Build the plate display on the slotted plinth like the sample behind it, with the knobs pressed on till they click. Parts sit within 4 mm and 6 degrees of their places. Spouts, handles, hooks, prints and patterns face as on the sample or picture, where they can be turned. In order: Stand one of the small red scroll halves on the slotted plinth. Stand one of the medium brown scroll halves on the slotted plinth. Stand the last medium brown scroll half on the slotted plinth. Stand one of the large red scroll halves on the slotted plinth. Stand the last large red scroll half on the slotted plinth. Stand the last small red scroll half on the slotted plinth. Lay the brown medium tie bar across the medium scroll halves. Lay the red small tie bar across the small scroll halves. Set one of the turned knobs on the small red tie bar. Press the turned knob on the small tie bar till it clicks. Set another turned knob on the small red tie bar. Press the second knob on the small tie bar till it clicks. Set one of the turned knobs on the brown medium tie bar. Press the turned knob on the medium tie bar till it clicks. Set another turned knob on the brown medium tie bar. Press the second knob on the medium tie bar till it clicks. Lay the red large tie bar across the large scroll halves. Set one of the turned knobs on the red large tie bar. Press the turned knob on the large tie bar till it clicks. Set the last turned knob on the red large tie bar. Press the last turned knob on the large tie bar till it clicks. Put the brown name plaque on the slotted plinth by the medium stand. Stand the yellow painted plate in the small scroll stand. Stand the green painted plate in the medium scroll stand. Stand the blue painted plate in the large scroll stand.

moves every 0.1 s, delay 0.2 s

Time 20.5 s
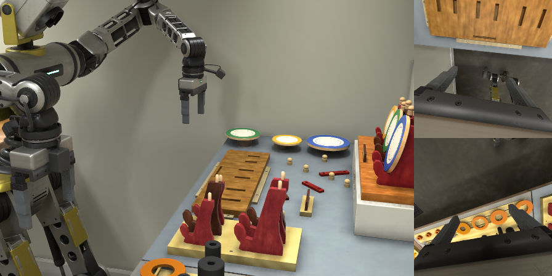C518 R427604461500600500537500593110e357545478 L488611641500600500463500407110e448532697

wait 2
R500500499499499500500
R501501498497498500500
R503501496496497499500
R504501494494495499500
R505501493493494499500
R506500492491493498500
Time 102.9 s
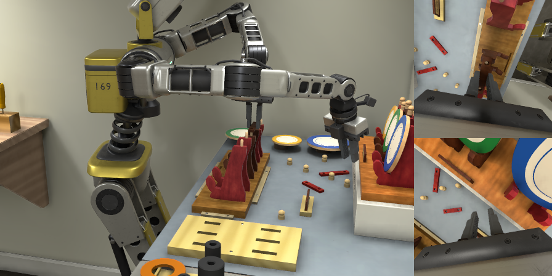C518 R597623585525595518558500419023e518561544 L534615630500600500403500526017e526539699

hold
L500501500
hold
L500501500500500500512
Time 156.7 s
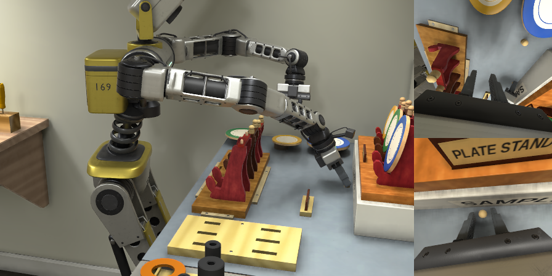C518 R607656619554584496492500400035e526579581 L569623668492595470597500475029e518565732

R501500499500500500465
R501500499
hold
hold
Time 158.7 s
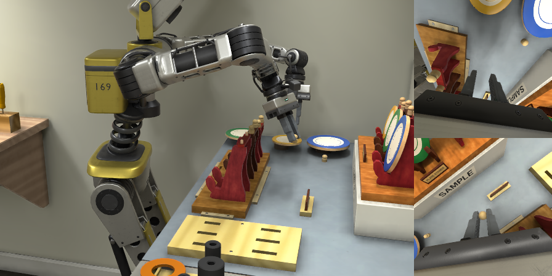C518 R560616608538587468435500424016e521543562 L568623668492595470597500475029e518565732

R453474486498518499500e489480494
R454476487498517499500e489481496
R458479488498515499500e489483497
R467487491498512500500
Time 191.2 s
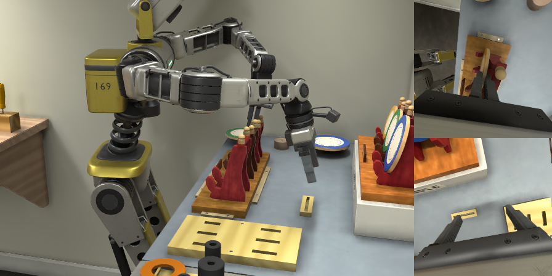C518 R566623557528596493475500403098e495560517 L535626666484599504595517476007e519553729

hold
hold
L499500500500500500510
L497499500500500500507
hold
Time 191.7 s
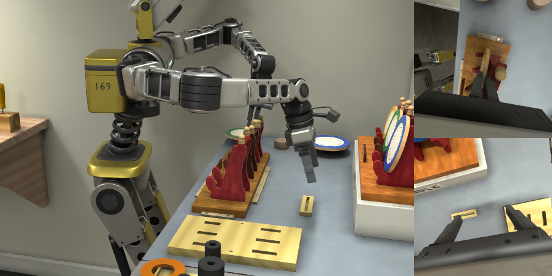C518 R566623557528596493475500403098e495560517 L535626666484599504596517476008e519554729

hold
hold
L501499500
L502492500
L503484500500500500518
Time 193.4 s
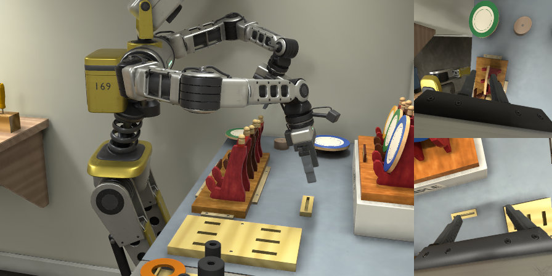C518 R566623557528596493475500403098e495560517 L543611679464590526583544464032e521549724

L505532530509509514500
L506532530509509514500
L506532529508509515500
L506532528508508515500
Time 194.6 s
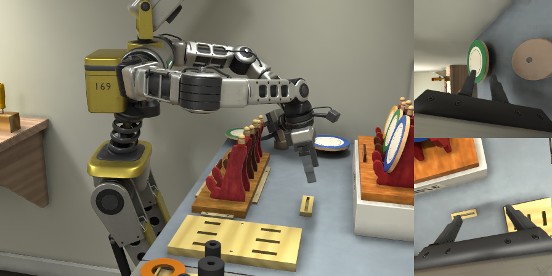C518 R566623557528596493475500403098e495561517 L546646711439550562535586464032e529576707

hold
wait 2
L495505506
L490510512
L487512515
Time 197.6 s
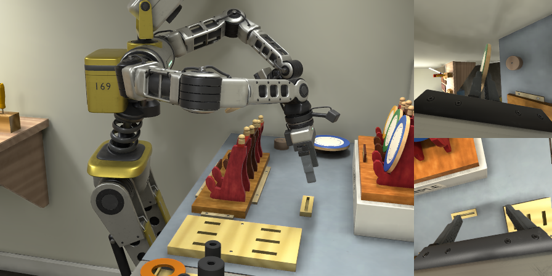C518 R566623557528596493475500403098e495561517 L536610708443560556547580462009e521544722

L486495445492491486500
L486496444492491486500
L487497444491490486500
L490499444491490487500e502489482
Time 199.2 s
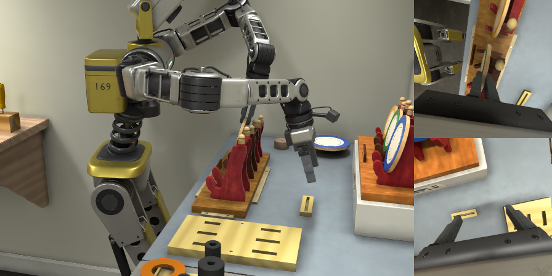C518 R566623557528596493475500403098e495561517 L527612632479598506595522476009e524533695

hold
hold
hold
L500504500
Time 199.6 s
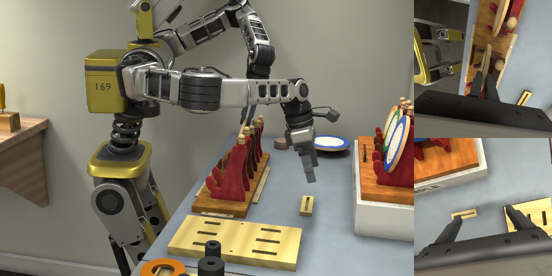C518 R566623557528596493475500403098e495561517 L527613632479598506594522476009e524534695

L499508501
L499510501
L499509501499500500500
L498508501
L499507500
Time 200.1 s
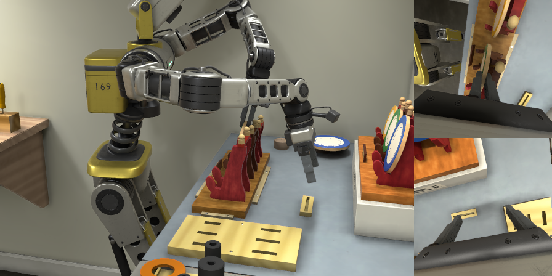C518 R566623557528596493475500403098e495561517 L527616632479598506595522476009e525535694

L499507500
L499508500
hold
hold
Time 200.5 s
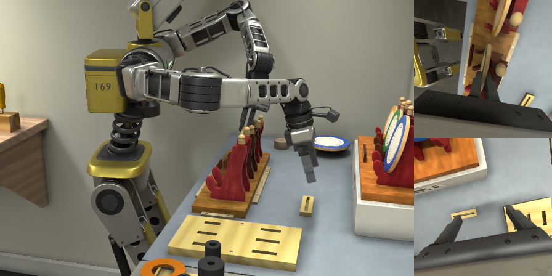C518 R566623557528596493475500403098e495561517 L526619632479598505595522476009e526536695

L500501500
hold
L500501500500500500510
L499500501500500500507
L498499501
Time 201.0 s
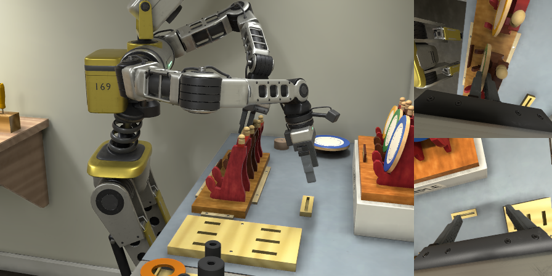C518 R566623557528596493475500403098e495561517 L526620632479598505594522476009e526537694

hold
hold
L499500500
L500499500
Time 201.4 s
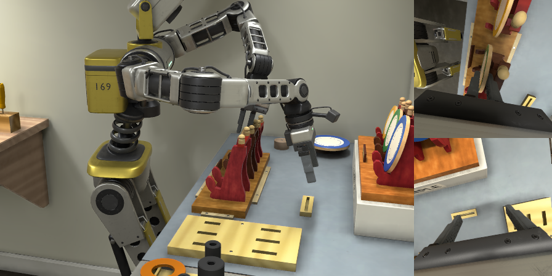C518 R566623557528596493475500403098e495561517 L526620632479598505595522476016e526537695

L502492500
L503484499500500500518
L505479499
L508476499501499499500
L517474501504496498500e493485494
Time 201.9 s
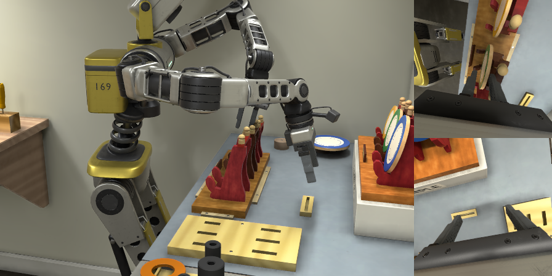C518 R566623557528596493475500403098e495561517 L526616632479598505594522476034e525536695

L525475503508492496500e493485488
L530484505510490493500e496490484
L532494507511488492500e498495482
L532502509511488491500
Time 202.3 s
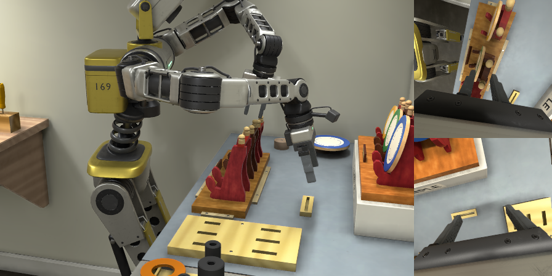C518 R566623557528596493475500403098e495561517 L535605633483598511597519485034e523530693

L530505510511488490500
L528508511511488490500
L527510511510488489500
L526512513509489488500
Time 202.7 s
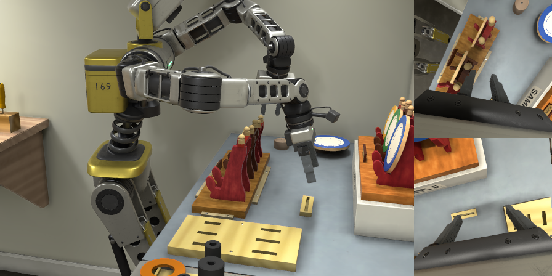C518 R566623557528596493475500403098e495561517 L548606637492596525600506505034e522529686

L525513514509489488500
L523515514509489488500e506514492
L523516514508489488500e508518496
L522517516508489487500e509521500
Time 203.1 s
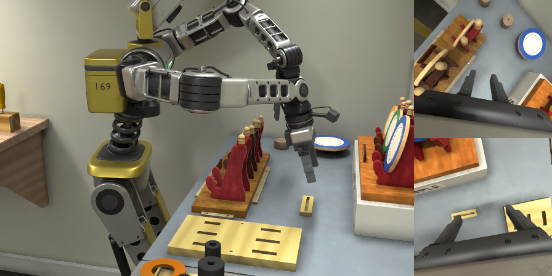C518 R566623557528596493475500403098e495561517 L559611643503592538597488522034e523531679

L521517517508489486500e509522501
L521517517507489486500e509524502
L521517517506490486500e507521500
L521518518506491485500e507523500
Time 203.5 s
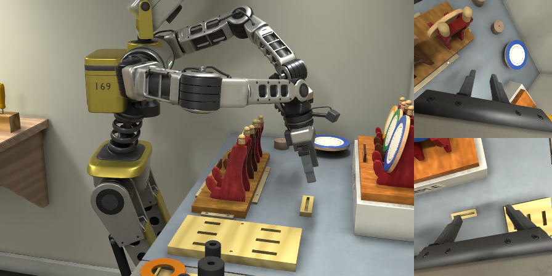C518 R566623557528596493475500403098e495560517 L568618650513585550587466535034e527540678

L521518518506491485500e506523499
L521519519506491485500e505525500
L521518519506491484500e504525499
L520519519505492484500e504528502
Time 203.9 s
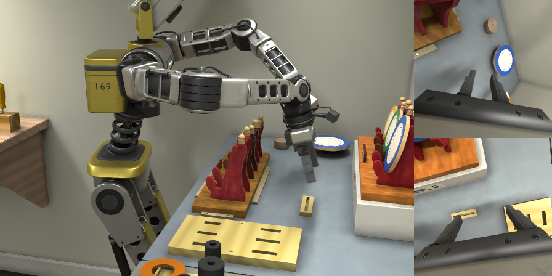C518 R566623557528596493475500403098e495561517 L578626658522576560572445543034e530550679

L520519520505493484500e503528501
L520520521504493483500e502528502
L521519521504493483500e500532502
L521520523504494483500e499533502
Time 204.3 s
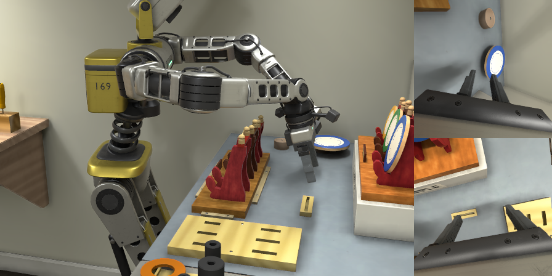C518 R566623557528596493475500403098e495560517 L586634667531565570551427545034e531562679

L521520523503495484500e497532502
L517517519502497488500e497526500
L511512515501498493500e498517500
L506507509e499509501
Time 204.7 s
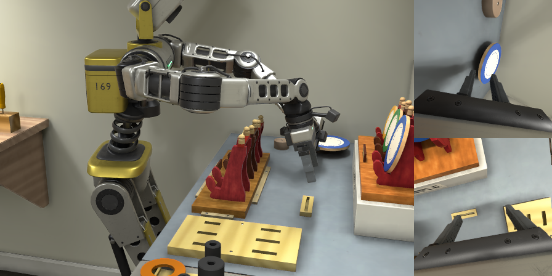C518 R566623557528596493475500403098e495561517 L595643676539553576528415545034e531576679

L504504505500500499500
hold
hold
L500500500
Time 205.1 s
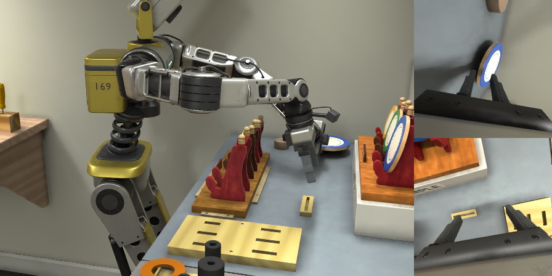C518 R566623557528596493475500403098e495561517 L598646680540550577523414545034e530581680

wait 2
L505505507
L509509514
L510512517
L509510515
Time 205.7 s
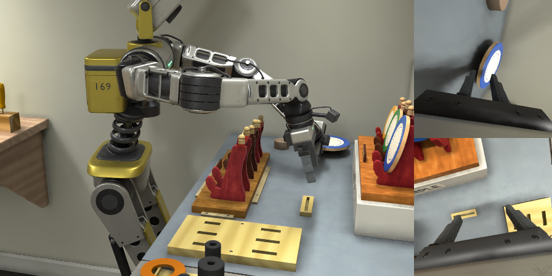C518 R566623557528596493475500403098e495561517 L599647682540550577523413544034e530582680

L505506509
L502502503
hold
L500500500500500500467
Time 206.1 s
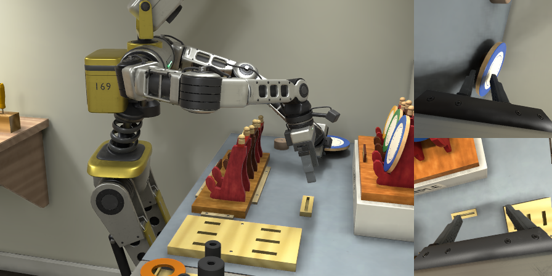C518 R566623557528596493475500403098e495561517 L602651687540550577523414544034e529586680

hold
hold
hold
hold
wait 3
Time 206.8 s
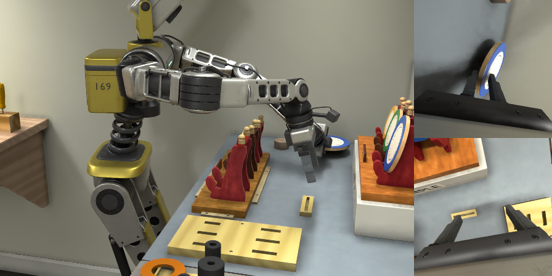C518 R566623557528596493475500403098e495561517 L603650688540549577523413543021e529586680

hold
hold
L498502498
L499493498
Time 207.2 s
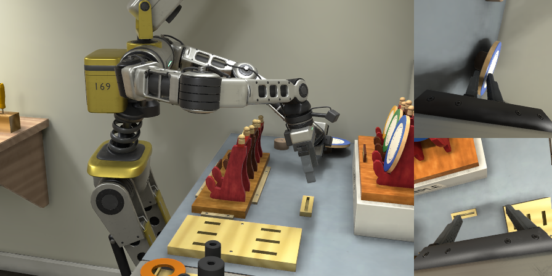C518 R566623557528596493475500403098e495561517 L603648688541546579521411541018e529586679

L500487500
L501485502
L501484502
L498483499
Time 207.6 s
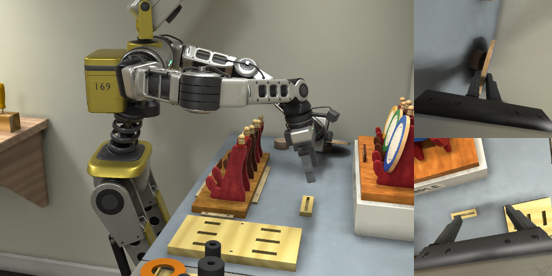C518 R566623557528596493475500403098e495561517 L603643689541546579521411541013e530581682

L490478499495498499500
L479477497493495497500
L465476495490492496500
L456475493488490496500
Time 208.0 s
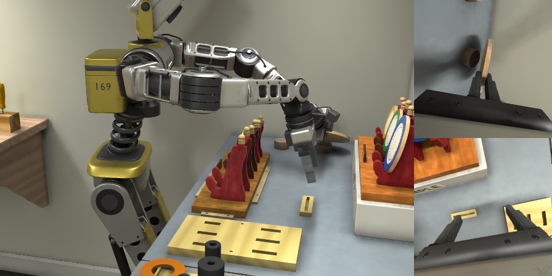C518 R566623557528596493475500403098e495561517 L602635689540551576522414546010e532573689

L451475492487488495500
L449476492487487495500
L449477490487487495500e493477521
L450477488488487495500e492468513
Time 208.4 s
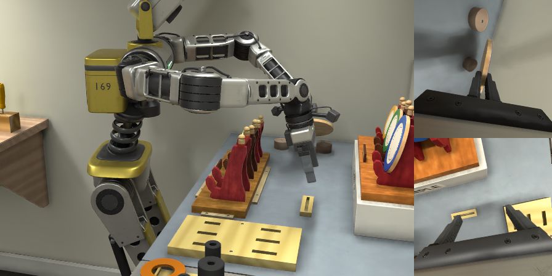C518 R566623557528596493475500403098e495561517 L584625686534561571510422562010e531561702

L450477486488486496500e491462504
L450478485488485497500e490464502
L451479483489485497500e490467499
L451479480489484497500e490471497
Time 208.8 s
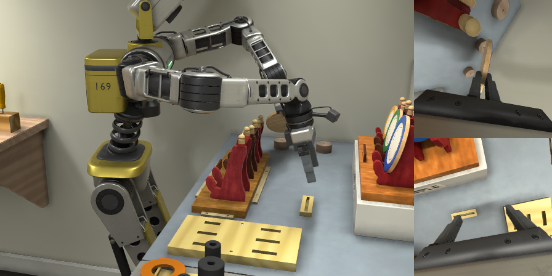C518 R566623557528596493475500403098e495561517 L563615680526572564491436576010e527548709

L452479477489484497500e489470494
L453479476489484498500e489474493
L454479474490484498500
L456480471490484499500
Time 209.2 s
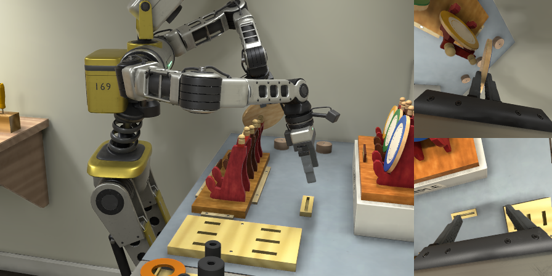C518 R566623557528596493475500403098e495561517 L542606672517582555471451582010e522535708

L461481468491483499500
L466483465491483499500
L472485461491483500500
L478487458491482500500
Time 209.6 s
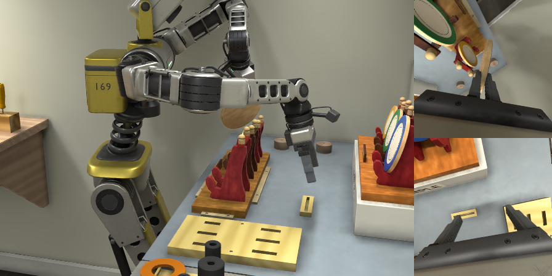C518 R566623557528596493475500403098e495561517 L524597660507589545451464579010e519528704

L484489455491482501500
L490491452492482501500
L497493450493483501500
L502495448493483502500
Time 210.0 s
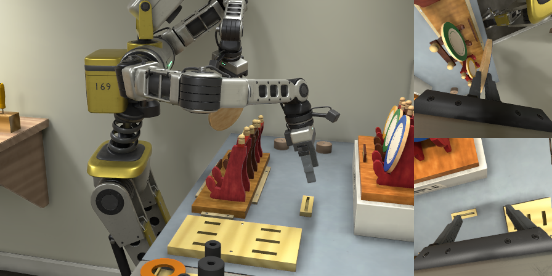C518 R566623557528596493475500403098e495561517 L514592642497594534431474568010e519524694

L507498446493483502500
L510502445493482502500
L510507445494482503500
L509513447494483503500
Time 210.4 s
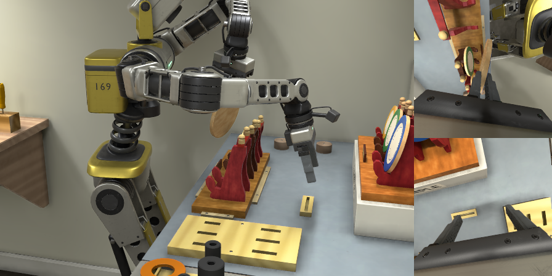C518 R566623557528596493475500403098e495561517 L514589620487597522416478550010e519525679

L506524455495486503500
L503532465496489503500
L500531479498493502500
L499525492499497500500
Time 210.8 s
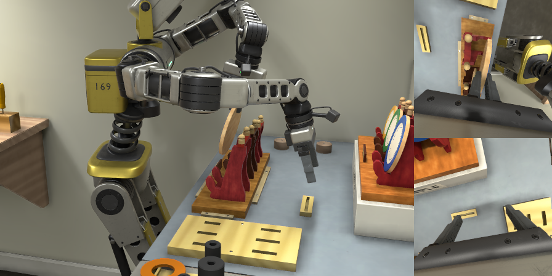C518 R566623557528596493475500403098e495561517 L518595598479597510407477530010e519533663

L498516498
L499510500
hold
hold
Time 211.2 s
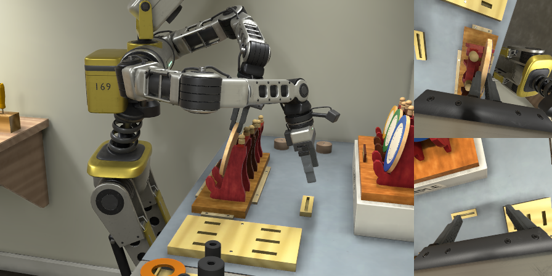C518 R566623557528596493475500403098e495561517 L517606592477597506406476524010e520539659

hold
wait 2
L499504501
L498508501
L498510500
